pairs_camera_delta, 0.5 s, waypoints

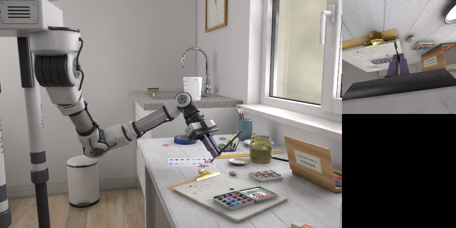R 152 132 1061, 46 78 -43, 77 -12 62, 6. Base. Camera 367, -1 -99 -15

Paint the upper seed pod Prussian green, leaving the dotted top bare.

position x=-36 y=+24 z=-116 rotation rx=+1.5 ry=+15.0 rz=+4.1 grip=-6 | base forward=+0 left=+0 turn_left=+0.0
